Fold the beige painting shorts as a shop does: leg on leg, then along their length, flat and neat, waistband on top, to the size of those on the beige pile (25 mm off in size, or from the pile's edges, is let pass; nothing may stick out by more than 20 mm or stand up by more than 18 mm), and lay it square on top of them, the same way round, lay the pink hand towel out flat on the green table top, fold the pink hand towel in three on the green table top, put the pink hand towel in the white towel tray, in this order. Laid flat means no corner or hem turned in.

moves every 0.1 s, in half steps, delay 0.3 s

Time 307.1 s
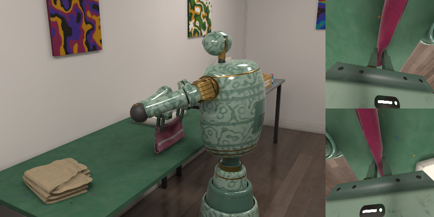C516 R515660737485598510416482551015e564620789 L485658691485598509584518449014e464613620

R450456529507500512500e487486498 L450456531508500511500
R450460531507500512500e488488497 L447460532507500512500
R449462533508500511500e488488497 L447464532507500512500
R447468532506500510500e488496492 L447468532507500512500
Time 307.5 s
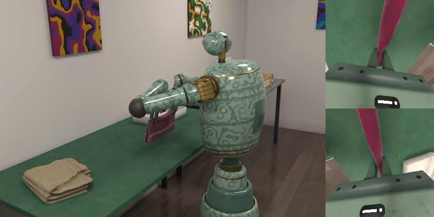C516 R505650743477596514418473550014e561614790 L475648698477596514582527450014e463608622

R447474532506500512500e489504490 L448474530507500512500
R450480531507500512500e491510491 L450482529506500512500
R453486529506500510500e490512489 L453488529506500510500
R456488528505500509500 L453488529506500510500
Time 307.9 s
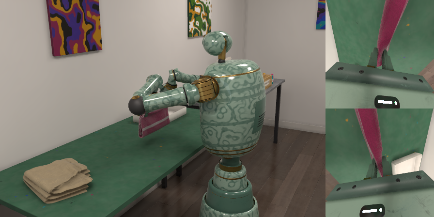C516 R493642750470594519420465549014e558612789 L463640705469593519579536451013e462605625

R457490526505500509500 L457490526505500509500
R459492525505500509500 L459492525505500507500
R459492525505500509500 L462492524505500507500
R463494522505500507500 L463494522504500506500
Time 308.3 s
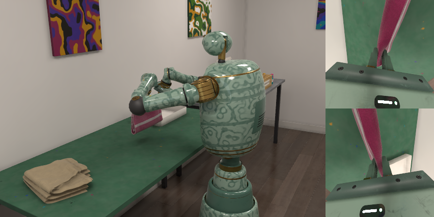C516 R482639757464590523423457547014e556613786 L452638711463590522577544453013e463607629

R466494519504500506500 L465494521504500506500
R468494520504500506500 L469494518504500506500
R471496519504500506500 L472494517504500506500
R473496516504500506500 L473496518504500506500
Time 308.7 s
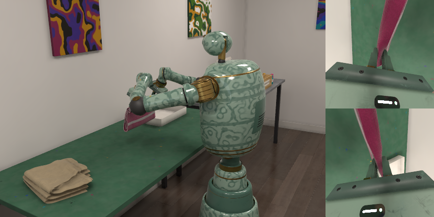C516 R473638762460588526425452546014e553615784 L443636717459588525575548454013e463608633

R475496515502500505500 L475496515
R478496514502500505500 L476496513503500504500
R478496514503500504500 L478496514504500506500
R479496512503500504500 L479498512
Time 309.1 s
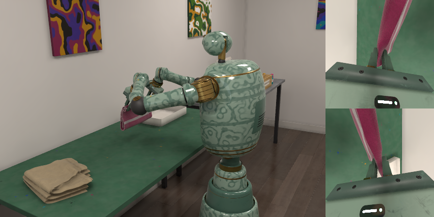C516 R466637767456585528427448545014e551615782 L437636721455585527573552455013e464608636

R481498511503500504500 L481498511503500504500
R489498508 L490498506
hold
L501498498
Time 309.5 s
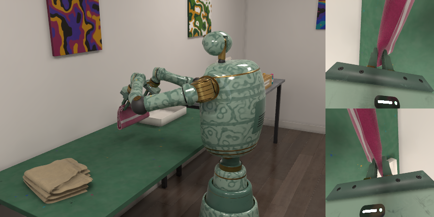C516 R461637770454584529428446544014e549614780 L431635724453584528571555456013e464609638

hold
hold
hold
hold
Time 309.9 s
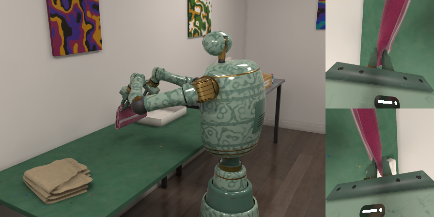C516 R460637770454583530429445543014e549614780 L431635725452583529571556457013e464609639

hold
hold
hold
hold
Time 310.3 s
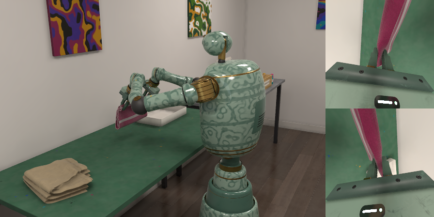C516 R460637770454583530429445543014e549614780 L431635725452583529571556457013e464609639

hold
hold
hold
hold
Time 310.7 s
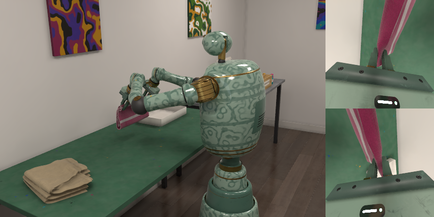C516 R460637770454583530429445543014e549614780 L431635725452583529571556457013e464609639

hold
hold
hold
hold
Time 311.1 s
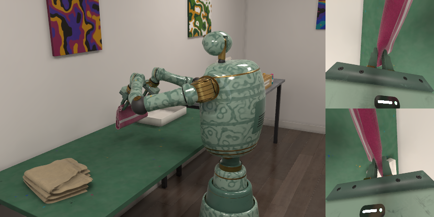C516 R460637770454583530429445543014e549614780 L431635725452583529571556457013e464609639

hold
hold
hold
hold
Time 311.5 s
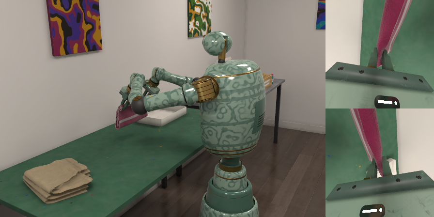C516 R460637770454583530429445543014e549614780 L431635725452583529571556457013e464609639

hold
hold
hold
hold
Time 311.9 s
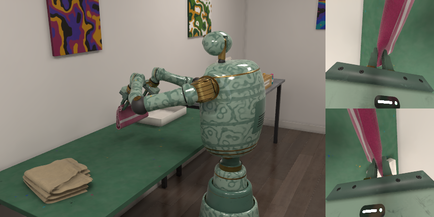C516 R460637770454583530429445543014e549614780 L431635725452583529571556457013e464609639

hold
hold
hold
hold
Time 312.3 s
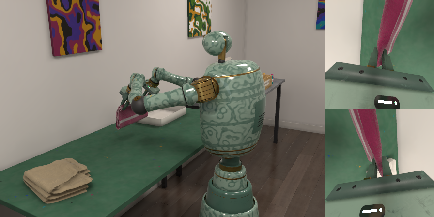C516 R460637770454583530429445543014e549614780 L431635725452583529571556457013e464609639

B500499500
B501493500
B503484500
B504474501
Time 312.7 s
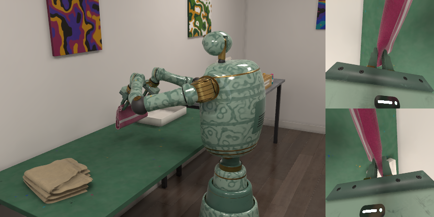C516 R460637770454583530429445543014e549614780 L431635725452583529571556457013e464609639

B506465501
B507457500
B508450500
B509444501
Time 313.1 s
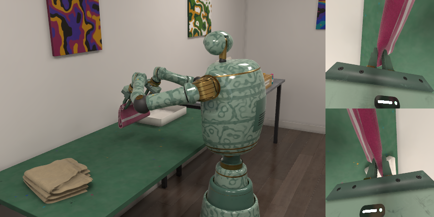C516 R463637778454583530429445543014e551614786 L434635732452583529571556457013e467609645

B510439501
B510436501
B510435501
B510434501
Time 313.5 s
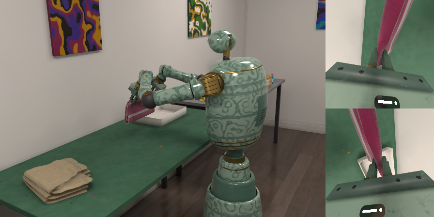C516 R472637800454583530429445543014e560614807 L443635754452583529571556457013e475609665

B511435501
B510438501
B509442501
B509447501
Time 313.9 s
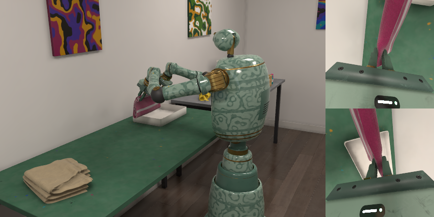C516 R483637827453583529428445543014e571614834 L454635781452583529571556457013e487609692

B508453501
B506460500
B505469500
B504478500
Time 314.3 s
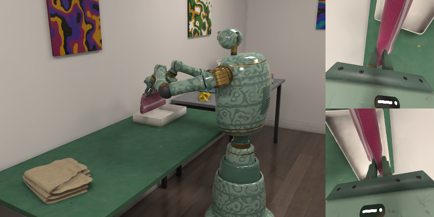C516 R493637850453583529428445543014e580614858 L463635804452583528571556457013e496609716

B502488501
hold
hold
hold
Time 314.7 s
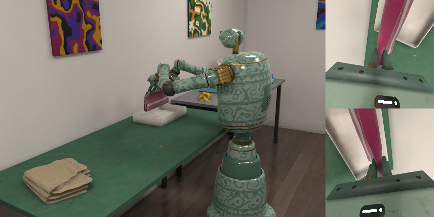C516 R497637862453583529428445543014e585614872 L468635816452583528571556457013e502609730

hold
hold
hold
hold
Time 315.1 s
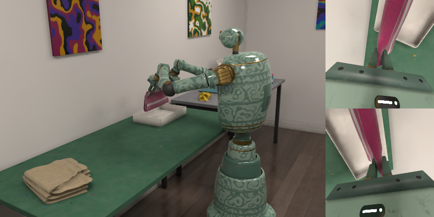C516 R497637862453583529428445543014e585614873 L468635816452583529571556457013e502609730

hold
hold
hold
hold
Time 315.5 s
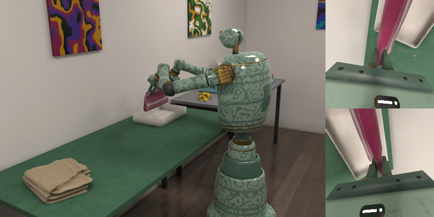C516 R497637862453583529428445543014e586614873 L468635816452583529571556457013e502609730

hold
hold
hold
hold
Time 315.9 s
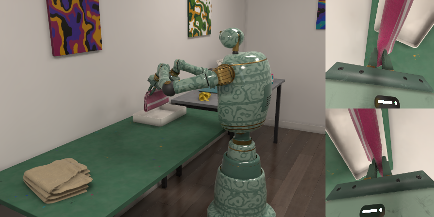C516 R497637862453583529428445543014e586614873 L468635816452583529571556457013e502609730

hold
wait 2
R499498511 L499498511
R499498521501500503500 L499498521501500503500
R497500530 L497500530
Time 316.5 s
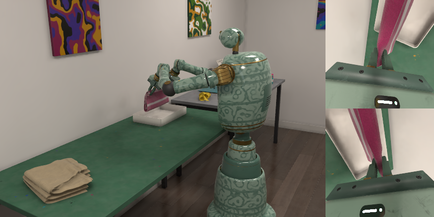C516 R497637862453583529428445543014e586614873 L468635816452583529571556457013e502609730

R496500531503500504500 L496500531503500504500
R494500535503500504500 L494500535
R494502539503500504500 L492502540503500504500
R492506545502500505500 L490506544502502505500
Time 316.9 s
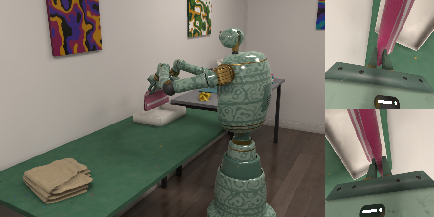C516 R497637866452583529429444543014e587614874 L467635820451583529571556457013e503608734

R490508548502500505500 L489508546504502506500
R487508545504500506500 L486508547504500506500
R486510542504500506500 L484508543504500506500
R485514540504500506500 L482512538504500506500
